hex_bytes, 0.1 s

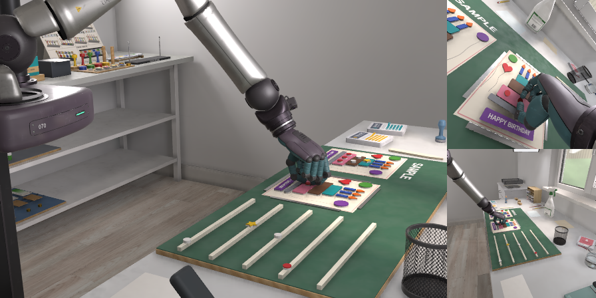R 189 449 1246, 0 100 0, 85 0 -53, 2, tips 18 33 107, 18 57 108, 7 44 68, -10 41 60, -21 40 54. Camera 1216, 0 28 96, 100 1 0

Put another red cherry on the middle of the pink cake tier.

8077B07E388380E7FDE587FF7D98007F9836801800800800800800800800800800
